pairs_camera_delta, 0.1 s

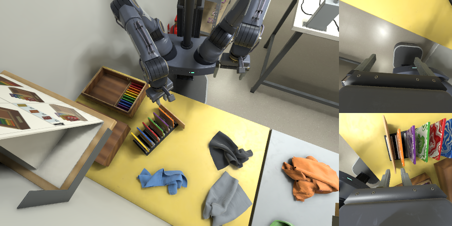R -37 -59 755, 4 42 91, -77 59 -24, 29. L 280 -178 762, 4 42 91, -99 -12 10, 110. Base. Camera 801, -4 -42 -91

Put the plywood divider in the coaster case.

R: position x=+31 y=+19 z=-7 rotation rx=-0.4 ry=-1.8 rz=-4.2 grip=-5 | L: position x=+0 y=+0 z=+0
